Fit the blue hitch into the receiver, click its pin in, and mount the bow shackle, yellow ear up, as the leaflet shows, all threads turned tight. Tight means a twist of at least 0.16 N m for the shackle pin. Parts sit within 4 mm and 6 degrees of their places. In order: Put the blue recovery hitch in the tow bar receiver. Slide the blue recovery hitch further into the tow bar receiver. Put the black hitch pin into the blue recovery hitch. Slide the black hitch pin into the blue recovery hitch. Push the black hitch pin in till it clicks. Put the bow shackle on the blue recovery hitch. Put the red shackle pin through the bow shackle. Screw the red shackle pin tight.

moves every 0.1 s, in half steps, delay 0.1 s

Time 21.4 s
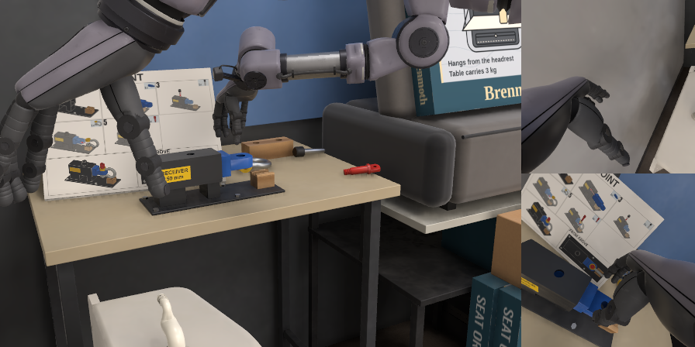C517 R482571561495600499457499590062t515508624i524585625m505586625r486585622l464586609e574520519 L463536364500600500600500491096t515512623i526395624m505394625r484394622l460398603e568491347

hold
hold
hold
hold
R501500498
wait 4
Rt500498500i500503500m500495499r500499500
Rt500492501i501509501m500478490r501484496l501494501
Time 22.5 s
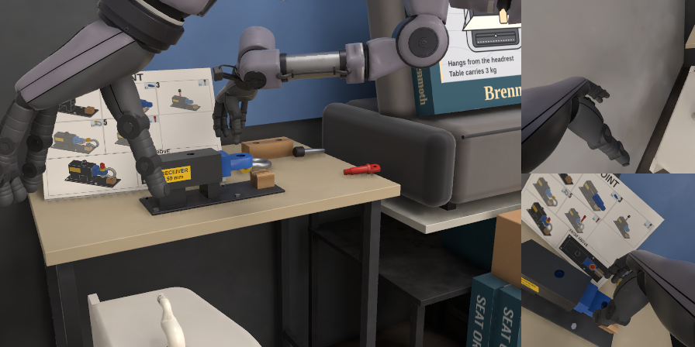C517 R482571560495600499457499590062t515508624i524586625m505585625r486585622l464586609e574520519 L463536364500600500600500491096t515512623i526395624m505394625r484394622l460398603e568491347

Rt500485500i501514500m500465472r503462478l506472495
Rt500482499i501514500m500466457r503459458l510452473
Ri501511498m500479464r502472455l507460455
Rr500490469l503480458
Rm500498493
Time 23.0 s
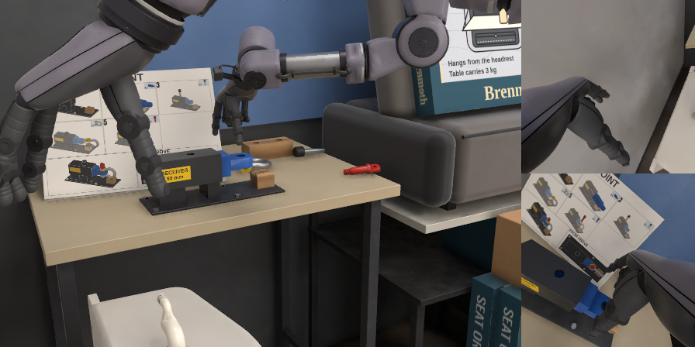C517 R482571560495600499457499590070t515489623i526604625m505544580r489540574l473536569e574520519 L463536364500600500600500491096t515512623i526395624m505394625r484394622l460398603e568491347

Rm500500494r500499493l500501491
Rr500500495l500501496
R503502503t500507501i499493501
R514504517500502500500t500511501i499490501
R527508535501504498500t500513501i499488501
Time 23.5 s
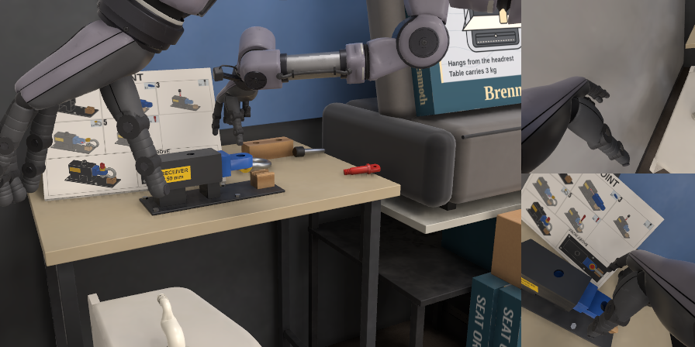C517 R483571562495600499457499590062t515494624i525599625m505544574r489540566l473538560e576520520 L463536364500600500600500491096t515512623i526395624m505394625r484394622l460398603e568491347

R542512555501506498500t500512500i499489500
R552516570501506498500t500511500i499489500
R559516579501506498500t500511500i499489500
R559516579501506498500i499489500
R561518582501508498500t500506500i499495500
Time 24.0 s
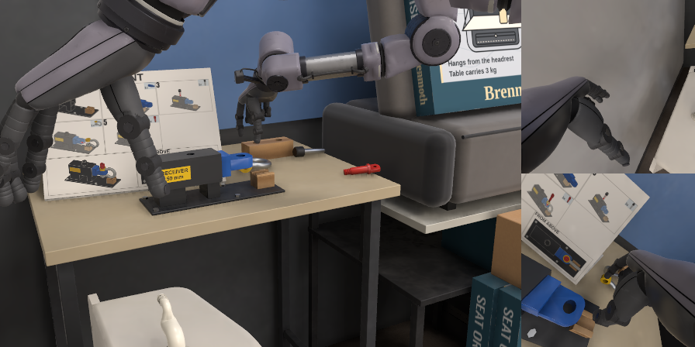C517 R495575578497600500462499592039t515510624i524583625m505544574r489540566l473538560e584519533 L463536364500600500600500491096t515512623i526395624m505394625r484394622l460398603e568491347

R561518582501508498500i499495500
R562518584501506498500i500496500
R563518582500506500500t500502500
R561518582500508500500t500503500
R561518582501508498500i500497500
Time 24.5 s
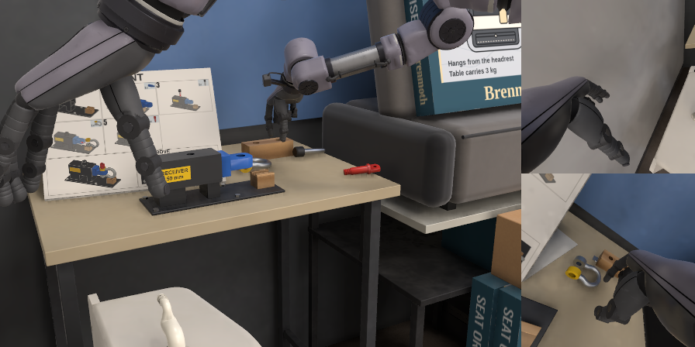C517 R512580600498600499468500595030t515515624i523576625m505544574r489540566l473538560e597512553 L463536364500600500600500491096t515512623i526395624m505394625r484394622l460398603e568491347

R560518583501508498500t500510499i499489498m500500498r500501498l500500498
R563518582501508498500t500501500i500501500m500499500r500501500l500500499
R561518580501506498500m500500501r500500501l500500501
R561518582501506498500m500500501l500500501
R555514573501506498500i500502500
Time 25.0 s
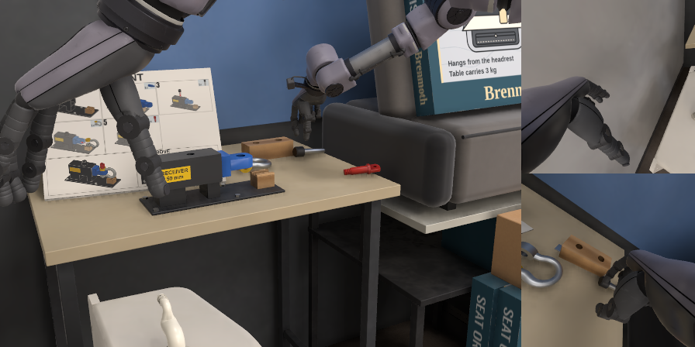C517 R531586625499600499475500597026t515518624i523575625m505543574r489540566l473538560e604501570 L463536364500600500600500491096t515512623i526395624m505394625r484394622l460398603e568491347

R548514563501506498500
R536510547
R520506529502502501500
R512504516502502501500
R505502506
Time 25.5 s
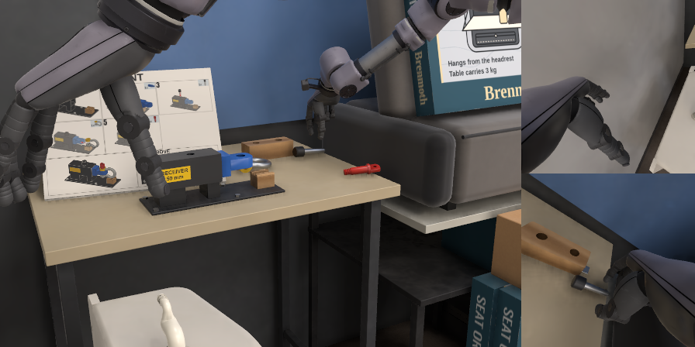C517 R540588636500600500478500598027t515517624i523575625m505544574r489540566l473538560e605497574 L463536364500600500600500491096t515512623i526395624m505394625r484394622l460398603e568491347

hold
hold
R498500499
R491504501499498504500
R480512504496494507500
R469520507495492511500
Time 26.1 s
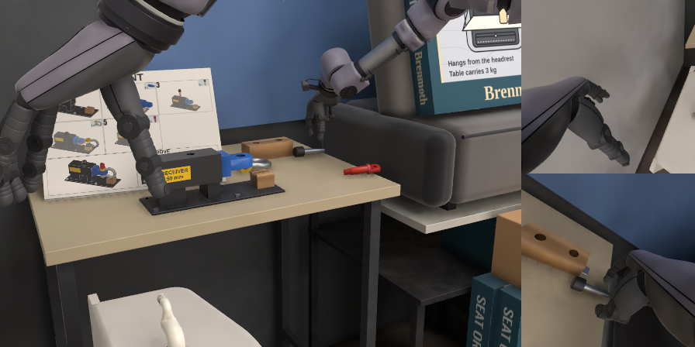C517 R538589637497600499476501597027t515517624i523575625m505544574r489540566l473538560e603498574 L463536364500600500600500491096t515512623i526395624m505394625r484394622l460398603e568491347

R462530509493490515500
R465538506494490513500
R475540501497494510500
R484536499
R492526498t500502500i500499500
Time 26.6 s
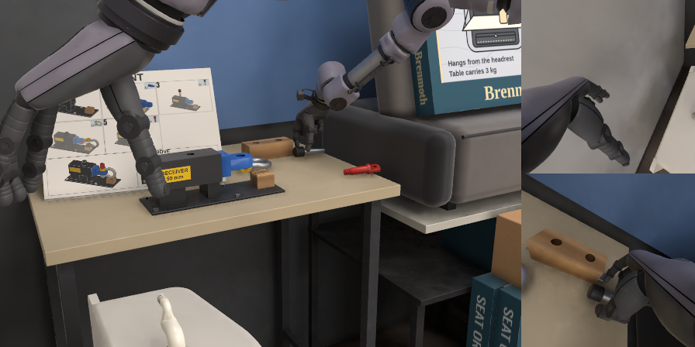C517 R530598638488599494470502595027t515517624i523575625m505544574r489540566l473538560e593504571 L463536364500600500600500491096t515512623i526395624m505394625r484394622l460398603e568491347

R496514501500500500500t500505500i500496500
hold
Rt500504500i500496500
Rt500503500i500496500
Rt500503500i500496500
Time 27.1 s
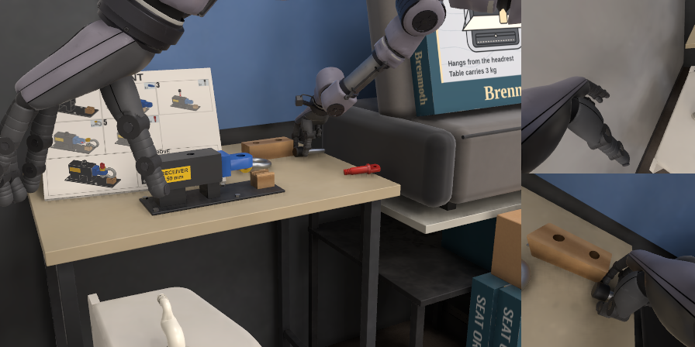C517 R529601638488599494470502595019t515523624i523570625m505544574r489540566l473538560e588506569 L463536364500600500600500491096t515512623i526395624m505394625r484394622l460398603e568491347

Rt500503500i500496500
Rt500503500i500496500
Rt500504500i500496500
Rt500499500i500501500
Rt501507498i500494498m500500499r500500499l500500499
Rt501514497i499487496m500500497r500500497l500500497
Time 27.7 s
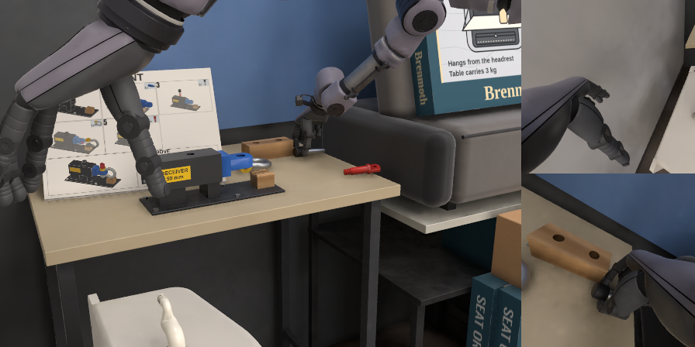C517 R529601638488599494470502595015t515525624i522567625m505544574r489540566l473538559e588506569 L463536364500600500600500491096t515512623i526395624m505394625r484394622l460398603e568491347

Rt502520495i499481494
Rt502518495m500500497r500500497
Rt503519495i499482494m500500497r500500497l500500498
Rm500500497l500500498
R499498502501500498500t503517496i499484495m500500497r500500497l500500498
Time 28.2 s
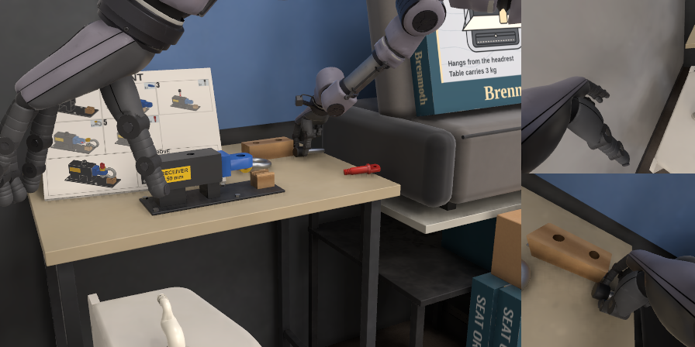C517 R529601638488599494470502595012t514527624i522565625m505544569r489540561l473538556e588506569 L463536364500600500600500491096t515512623i526395624m505394625r484394622l460398603e568491347

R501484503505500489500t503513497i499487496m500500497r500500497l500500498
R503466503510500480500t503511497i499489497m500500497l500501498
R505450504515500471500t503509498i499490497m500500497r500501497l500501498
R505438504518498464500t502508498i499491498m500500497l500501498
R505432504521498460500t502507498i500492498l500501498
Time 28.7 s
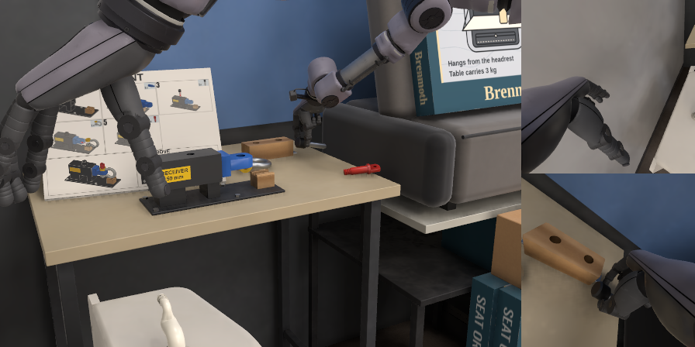C517 R530592639505600503470499595013t515527624i522565625m505544565r488541558l473539553e591504570 L463536364500600500600500491096t515512623i526395624m505394625r484394622l460398603e568491347

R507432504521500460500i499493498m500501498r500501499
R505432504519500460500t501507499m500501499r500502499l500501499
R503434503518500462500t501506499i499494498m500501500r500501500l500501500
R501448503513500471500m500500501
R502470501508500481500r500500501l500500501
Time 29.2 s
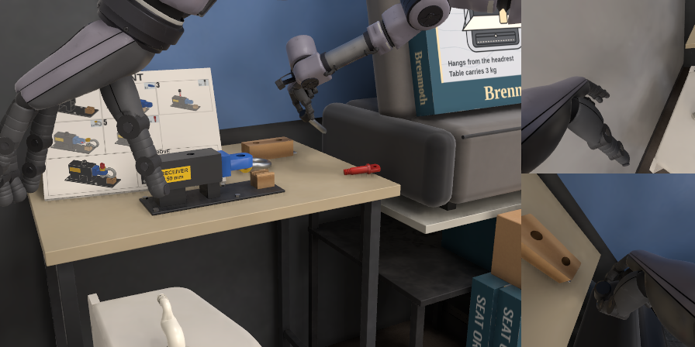C517 R533574640539590520468493595014t515526624i522565625m505545563r488542556l472540551e591503572 L463536364500600500600500491096t515512623i526395624m505394625r484394622l460398603e568491347

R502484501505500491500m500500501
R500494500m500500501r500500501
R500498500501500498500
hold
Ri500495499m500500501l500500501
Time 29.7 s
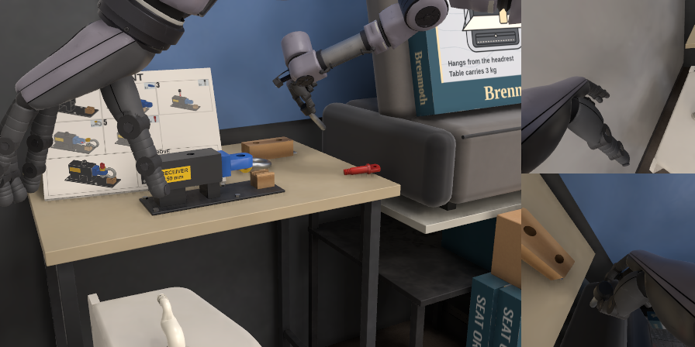C517 R534571640544587522468492594014t515526624i522565625m505545565r488542558l472540552e590503572 L463536364500600500600500491096t515512623i526395624m505394625r484394622l460398603e568491347

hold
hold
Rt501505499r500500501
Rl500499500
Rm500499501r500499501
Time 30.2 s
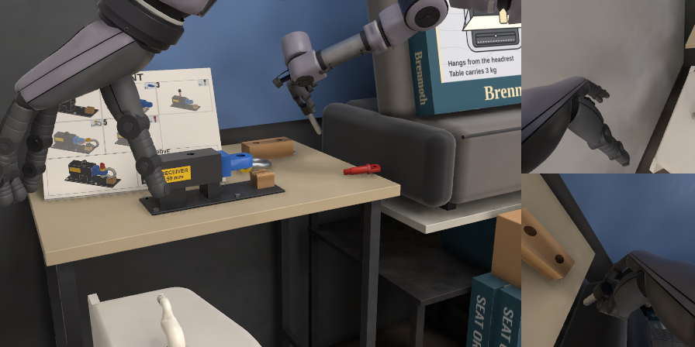C517 R534571640545587522468492594014t515526624i522566625m505545565r488542558l472540553e590503572 L463536364500600500600500491096t515512623i526395624m505394625r484394622l460398603e568491347

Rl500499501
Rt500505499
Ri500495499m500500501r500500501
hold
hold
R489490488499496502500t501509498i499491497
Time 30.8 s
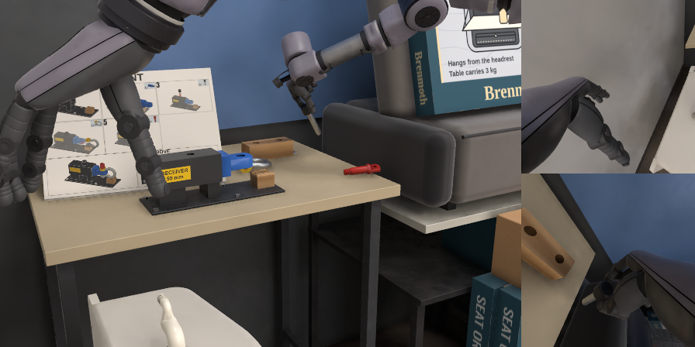C517 R534571640545587522468492594014t515526624i522566626m505544567r488541559l473539554e590503572 L463536364500600500600500491096t515512623i526395624m505394625r484394622l460398603e568491347

R477480472497492503500t502514497i499486496m500500499r500500499l500500499
R464470453496486507500t502516496i499485495m500501498r500501498l500501498
R454462440495482509500i499485495m500500497r500501497
R448460432495480509500t502516496i499485495m500500497
R443460428493478508500m500501498l500501499
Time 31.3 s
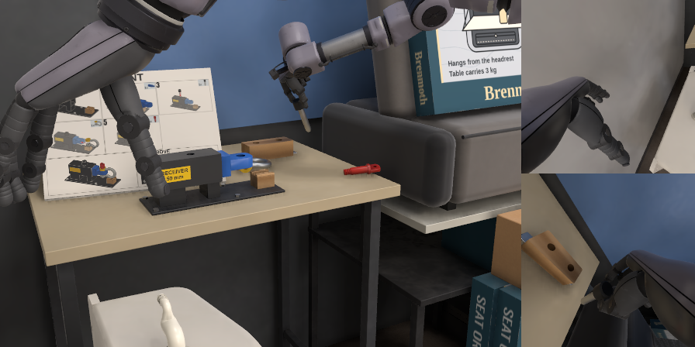C517 R524564629537590525457493590013t514527624i522565625m505544565r488542557l472540552e594504570 L463536364500600500600500491096t515512623i526395624m505394625r484394622l460398603e568491347

R441462425491478510500r500500499
R441466427491478510500
R441468425493478510500
R438470422491478510500
R439476425491478508500
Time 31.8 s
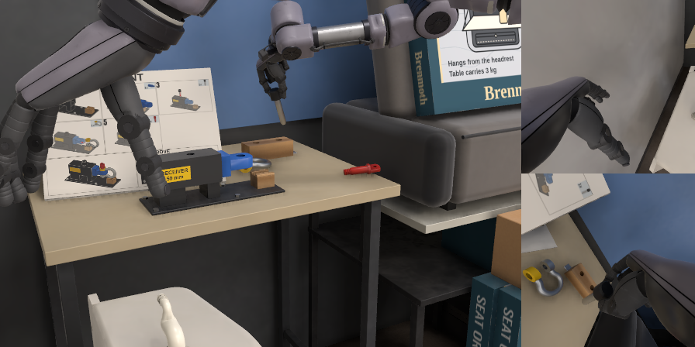C517 R508554609523594525440494580013t514527624i522565625m505545563r488542556l472540551e591509562 L463536364500600500600500491096t515512623i526395624m505394625r484394622l460398603e568491347

R439478425491476508500
R438482422489476509500
R436486422489476509500
R436492422487476509500
R438494422487476507500t505516496
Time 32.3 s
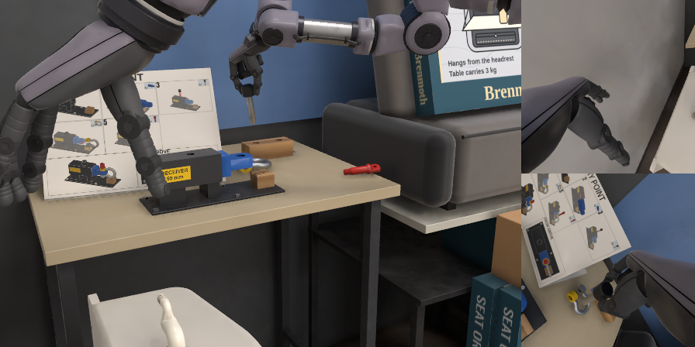C517 R492550590512597521425495566013t513527624i522565625m505545563r488542556l472540551e584515549 L463536364500600500600500491096t515512623i526395624m505394625r484394622l460398603e568491347

R438498422487476507500
R438502422487476507500
R436506422487476507500
R438510424488478505500
R442512430488480505500
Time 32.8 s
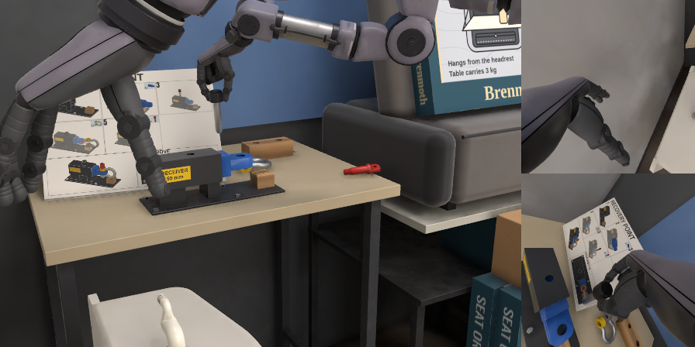C517 R472551566502599510411497546013t515527624i522565625m505545563r488542556l472540551e569519530 L463536364500600500600500491096t515512623i526395624m505394625r484394622l460398603e568491347

R450512438490480505500
R463510457492486504500
R475506471493492502500
R488502486497496501500
hold
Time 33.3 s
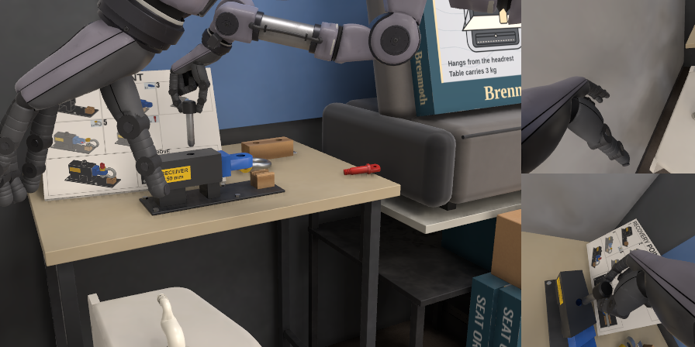C517 R461553553498600503406498535013t515527624i522565625m505545563r488542556l472540551e563518524 L463536364500600500600500491096t515512623i526395624m505394625r484394622l460398603e568491347

R501500498t502516495
hold
hold
R500506500499498497500
R500514500
